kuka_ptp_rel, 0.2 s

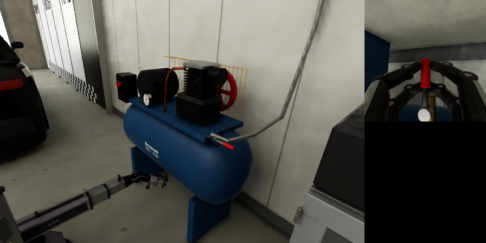R joints 43 93 97 -29 -34 -58, 644 -646 219, 42 -77 -48, 87 50 -3, 11, tips 19 -12 145, 18 14 146, -18 5 143, -18 -7 143. Torso joints 8. Camera -590 -856 1280, 91 7 -40, 8 -100 2

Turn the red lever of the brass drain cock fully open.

PTP_REL {A1 -0.21, A2 1.0, A3 1.0, A4 -2.18, A5 -0.84, A6 -0.63}
GRIP(0.0)
SET_thumb({thumb_x 0.1, thumb_y 0.9, thumb_z 0.0})
SET_index({index_x 0.0, index_y 0.0, index_z -1.0})
SET_middle({middle_x 0.0, middle_y -1.7, middle_z -0.3})
SET_ring({ring_x 0.0, ring_y 0.8, ring_z -1.1})
